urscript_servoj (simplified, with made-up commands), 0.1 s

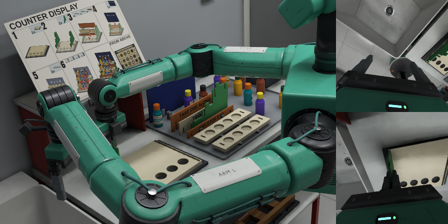R joints 87 10 -86 67 86 -92 83, 689 4 118, 0 0 -100, -43 -90 0, 5. L joints 98 53 -83 92 -85 104 -140, 617 345 259, 0 0 -100, 0 -100 0, 110. Torso joints 631. Base. Camera 35 1181 939, 32 -83 -46, -94 -32 -8
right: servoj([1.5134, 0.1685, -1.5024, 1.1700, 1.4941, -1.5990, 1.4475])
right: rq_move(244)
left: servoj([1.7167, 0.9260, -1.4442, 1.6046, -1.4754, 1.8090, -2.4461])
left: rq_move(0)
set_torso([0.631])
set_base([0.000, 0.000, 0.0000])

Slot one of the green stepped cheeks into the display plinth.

right: servoj([1.5133, 0.1693, -1.5023, 1.1721, 1.4944, -1.6006, 1.4487])
right: rq_move(210)
set_base([0.000, 0.000, -0.0002])
